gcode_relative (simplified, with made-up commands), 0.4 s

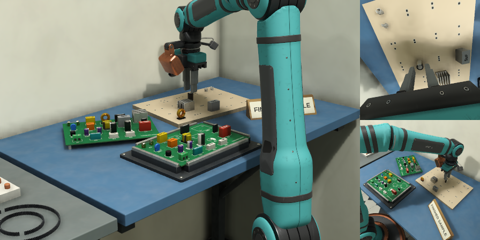R 609 -303 61, 0 0 -100, -98 21 0, 26. Base. Camera -585 1161 601, 61 -72 -33, -77 -64 -1

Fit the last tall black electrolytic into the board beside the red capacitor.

G91 G1 X-0.2 Y-0.3 Z-15.3
